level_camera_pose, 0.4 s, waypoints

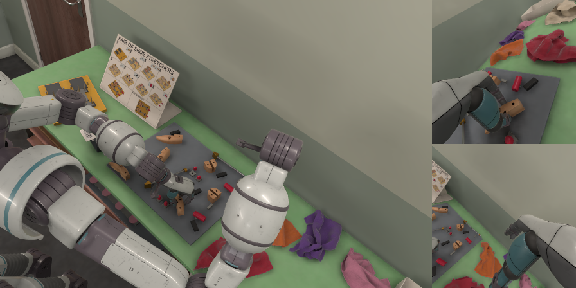R 267 843 674, 0 100 0, 46 0 89, 119, tips 21 -14 152, 30 130 154, 6 130 155. L 17 1263 813, 1 100 0, -97 1 -23, 9, tips 21 -36 153, 24 -76 154, 9 -54 86. Base. Camera 1303, 9 74 67, 99 -13 0
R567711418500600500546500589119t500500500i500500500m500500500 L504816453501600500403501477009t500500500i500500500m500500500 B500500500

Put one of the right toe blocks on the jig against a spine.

L504806453501600500403501477000t503480494i503518494m500500494
